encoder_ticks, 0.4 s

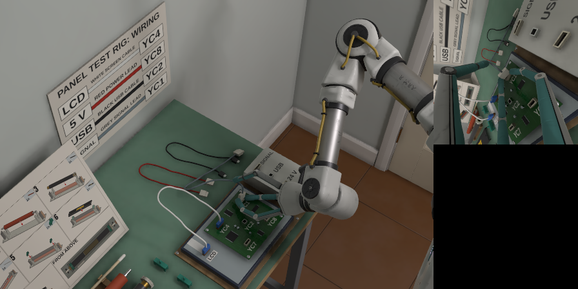R joints 96 36 -126 136 -162 89 130, 511 -144 56, 81 -6 -58, -56 21 -80, 45, tips 0 -51 199, 11 10 202, -20 -3 199. Torso joints 385. Base. Camera 142 731 1437, 29 -56 -78, -89 -46 0
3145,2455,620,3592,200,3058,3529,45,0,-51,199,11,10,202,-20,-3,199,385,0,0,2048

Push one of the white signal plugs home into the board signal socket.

3146,2456,621,3592,199,3057,3529,26,0,-52,200,-6,-10,191,-11,-4,195,385,0,0,2048
